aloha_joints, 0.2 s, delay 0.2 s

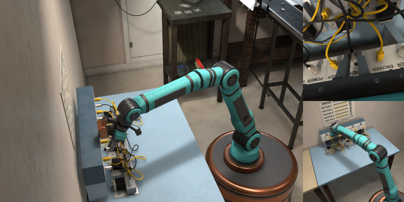R joints -14 19 73 -10 62 22, 933 184 157, 46 -4 -89, 10 100 0, 17. Base. Camera 1071 1380 1283, -22 -77 -59, -95 31 -4
[-0.246, 0.337, 1.273, -0.177, 1.074, 0.391, 0.15, 0.000, 0.000, 0.000]

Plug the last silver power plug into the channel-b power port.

[-0.245, 0.346, 1.257, -0.174, 1.090, 0.391, 0.00, 0.000, 0.000, 0.000]
